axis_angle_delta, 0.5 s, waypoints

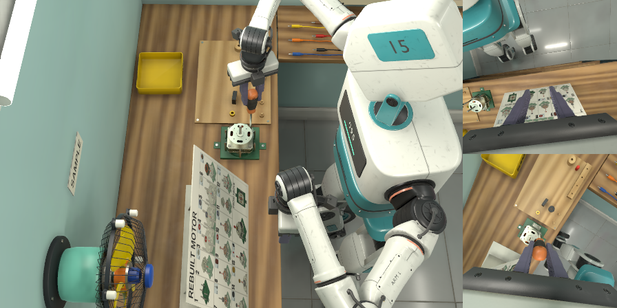R 349 -245 223, 0 -1 -100, -98 -21 0, 31. L 339 177 283, 0 0 -100, 16 99 0, 51. Base. Camera 526 628 1578, -6 -46 -89, -99 14 -1

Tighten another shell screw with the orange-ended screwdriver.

right position: -0.1 -0.1 -0.2; rotation: 0.00 0.00 -1.00 17.0; gripper: 2.2
left position: 0.0 0.0 0.0
base: 0.0 0.0 0.0
